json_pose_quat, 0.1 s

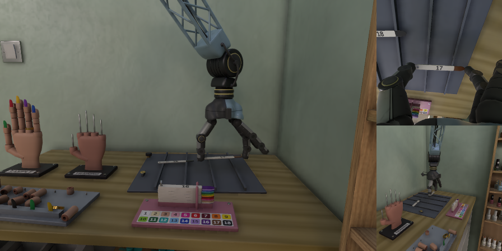R 532 -633 67, 1 -2 -100, -10 -100 1, 122, tips 0 -71 179, 30 126 155, 0 74 179, -30 126 156. Base. Camera -134 -397 284, 97 -18 -18, -18 -98 0
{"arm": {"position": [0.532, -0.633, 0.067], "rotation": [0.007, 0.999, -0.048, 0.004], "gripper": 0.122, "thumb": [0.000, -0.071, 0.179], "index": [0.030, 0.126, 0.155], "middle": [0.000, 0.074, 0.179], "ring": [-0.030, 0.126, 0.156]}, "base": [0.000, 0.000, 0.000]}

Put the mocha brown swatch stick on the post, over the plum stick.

{"arm": {"position": [0.493, -0.602, 0.089], "rotation": [0.007, 0.998, -0.066, -0.001], "gripper": 0.107, "thumb": [0.000, -0.066, 0.180], "index": [0.030, 0.126, 0.156], "middle": [0.000, 0.069, 0.180], "ring": [-0.030, 0.126, 0.155]}}
